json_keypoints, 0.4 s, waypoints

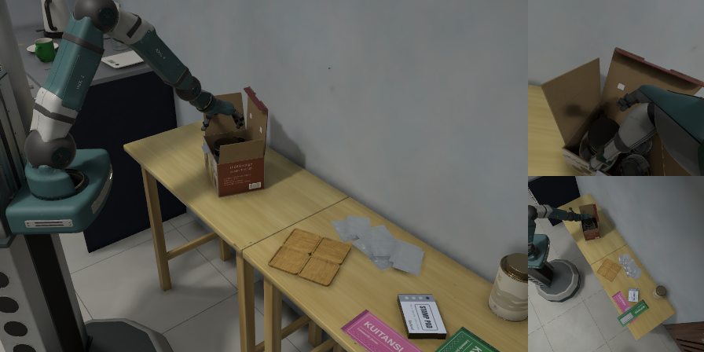R 447 424 191, -11 39 -92, 96 28 0, 96, tips 15 -12 123, 21 104 125, 4 102 126. Base. Camera 550 -1075 923, 2 85 -53, 100 -3 -1
{"arm": {"points": [460.6, 378.0, 300.8, 391.3, 408.0, 190.9, 502.7, 440.6, 190.9], "thumb": [15.1, -12.4, 122.9], "index": [21.0, 104.1, 124.8], "middle": [4.0, 102.3, 125.6]}, "base": [0.0, 0.0, 0.000]}

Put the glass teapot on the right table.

{"arm": {"points": [474.9, 378.2, 249.2, 409.7, 422.1, 141.7, 522.3, 447.7, 145.9], "thumb": [15.2, -12.6, 123.1], "index": [20.8, 106.0, 124.2], "middle": [4.0, 105.9, 124.9]}}
